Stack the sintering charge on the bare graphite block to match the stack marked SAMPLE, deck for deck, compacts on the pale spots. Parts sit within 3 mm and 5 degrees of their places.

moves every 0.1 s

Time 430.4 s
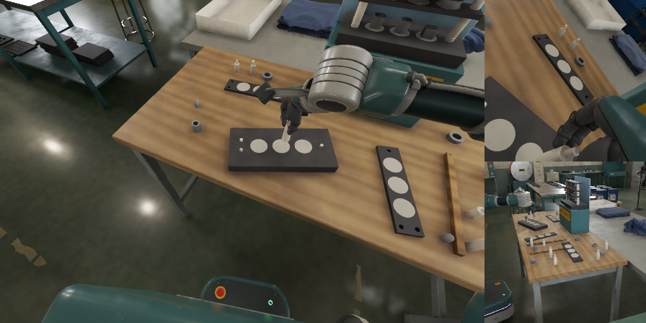C557 R528598337500600500491500600013t515532624i524559625m506559626r490542556l478542551e610550278

R443499498e461493540
R445501499t500509497i499497499e459495537
R450503498e459500532
R462507498e467502523
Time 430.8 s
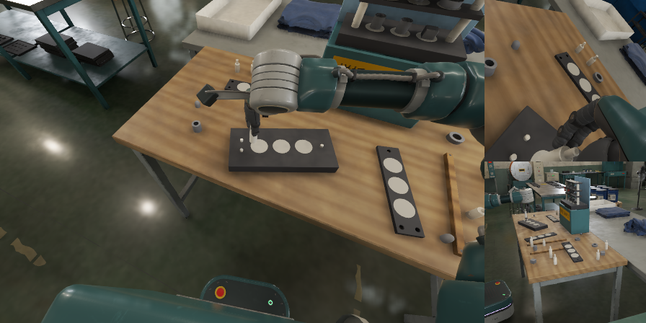C557 R507599336500600500491500600013t515531624i524559625m506559625r490543556l478542551e594548293

R474509498
R488507499
hold
R499500499
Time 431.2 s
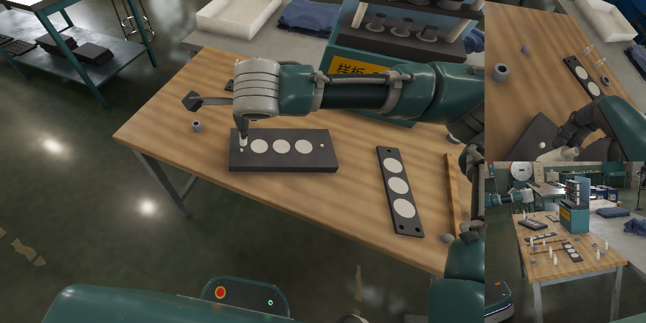C557 R502602336500600500491500600013t515531624i524559625m506559625r490543556l478542551e588549297

hold
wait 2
R499500499
R499501499
hold
